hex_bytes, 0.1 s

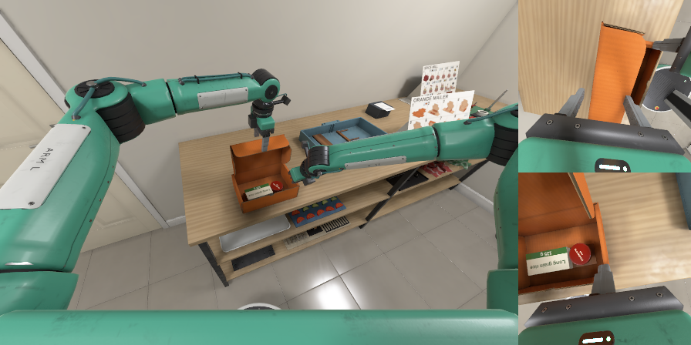R 155 540 479, -14 90 40, 94 0 34, 0. L 5 389 547, -5 99 11, 34 12 -93, 75. Base. Head 0 46. Camera 1496, 0 72 70, 100 0 0

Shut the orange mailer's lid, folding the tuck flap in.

800800800800800800FFF7FB7F38707C980780451A800800800800800
